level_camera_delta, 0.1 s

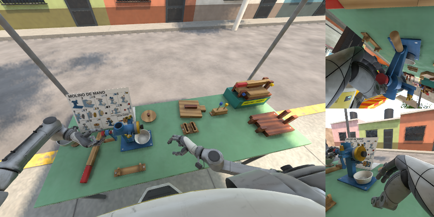R 57 640 249, -69 72 3, -32 -34 88, 46, tips 13 19 134, 26 82 135, 7 82 136, -11 43 71. L -364 593 315, 91 -16 39, -40 -62 67, 25, tips 15 -29 134, 25 -70 135, 6 -71 135, -11 -43 69. Base. Head -12 49. Camera 762, 0 75 66, 100 0 0

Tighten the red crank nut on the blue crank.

R500500500500500500501t500500500r500501500 L500500500522500504484t501479493i499511497m500510496r500500497 B500500500 E500500
